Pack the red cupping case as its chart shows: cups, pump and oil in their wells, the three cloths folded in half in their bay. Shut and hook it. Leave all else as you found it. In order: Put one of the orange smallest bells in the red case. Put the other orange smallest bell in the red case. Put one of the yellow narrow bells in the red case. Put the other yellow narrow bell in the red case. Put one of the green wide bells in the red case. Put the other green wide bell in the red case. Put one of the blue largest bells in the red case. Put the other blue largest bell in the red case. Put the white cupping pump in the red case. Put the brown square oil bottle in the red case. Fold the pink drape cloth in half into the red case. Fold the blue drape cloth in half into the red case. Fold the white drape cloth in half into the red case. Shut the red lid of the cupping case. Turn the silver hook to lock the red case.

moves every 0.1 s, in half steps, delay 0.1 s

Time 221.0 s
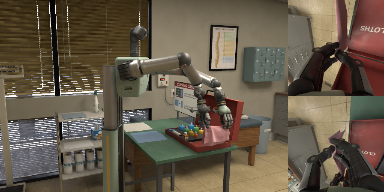C509 R604609634516591462465541584000t500489646i523496644m500506649r477498645e557499615 L645613651516591462465541584000t500509646i523501645m500492649r477501645e586520731

R501526487 L502524489
R498532492500500498500 L501530496
R497536497 L500532498
R496534501 L497532503
R495532507 L495530507
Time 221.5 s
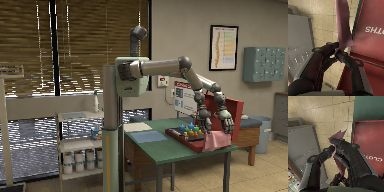C509 R605618632516591461465542584000t500489646i523496644m500506649r477498645e558506616 L646621649516591462465542584000t500509646i523501645m500492649r477501645e585526728

R493530514 L493526514
R488526519502500500500 L490522519
R487524523 L487520523e503506512
R485522526 L485518526
R486520528 L487516527502500500500
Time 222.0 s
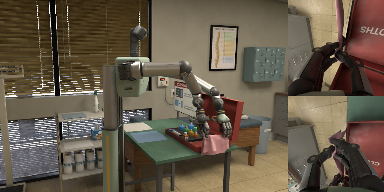C509 R603626638516591462465542584000t500489646i523496644m500506649r477498645e559512620 L644628655516591462465542584000t500509646i523501645m500492649r477501645e585529732

R486520528502500502500 L487518525502500502500
R486518528505500503500 L487514525502500502500
R486516528504500501500 L487512525504500501500
R485514526504500501500 L487510523504502501500
R485514526507500503500 L487510525504500501500
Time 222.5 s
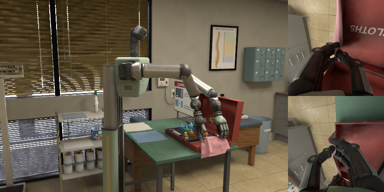C509 R600631645515592464465539585000t500489646i523496644m500506649r477498645e559515623 L641632661515592464465539585000t500509646i523501645m500492649r477501645e586530736

R487512527507500503500 L487510525504500501500
R487512527506500501500e500528502 L487510523505500503500
R487512523504500501500 L489510523
R488510519504500501500 L490506519504500501500
R491506514 L492504512
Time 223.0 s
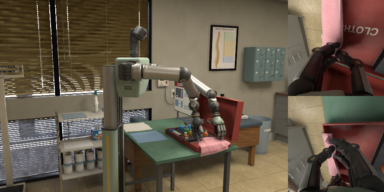C509 R597634652513594468464534587000t500489646i523496644m500506649r477497645e559520624 L638636668514594467464535586000t500509646i523502645m500492649r477501645e586530741

R493502508502500500500 L495502507
R497500503
hold
hold
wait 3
R497498495 L497496497
